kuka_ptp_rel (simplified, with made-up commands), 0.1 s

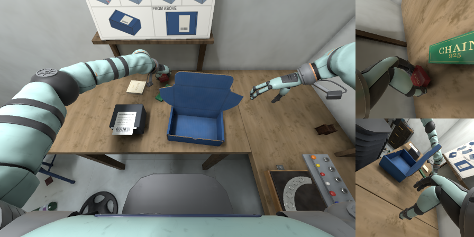R joints 34 83 -23 101 145 -83 -38, 443 -327 137, 1 8 -100, 18 98 8, 70, tips 13 -2 105, 18 80 105, 3 81 105. L joints 82 35 -82 61 86 -35 -14, 684 81 25, 38 18 -91, -43 90 0, 43, tips 13 -11 104, 17 -67 105, 3 -67 105. Torso joints 228. Base. Head 0 52. Camera 141 -2 515, 50 0 -87, 0 -100 0

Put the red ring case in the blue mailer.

R: PTP_REL {A1 -0.04, A2 -0.06, A3 -0.03, A4 0.00, A5 -0.08, A6 0.04, A7 -0.02}
R: GRIP(69.3)
L: PTP_REL {A1 0.56, A2 4.84, A3 -0.79, A4 8.48, A5 -2.55, A6 -0.51, A7 4.16}
L: GRIP(28.6)
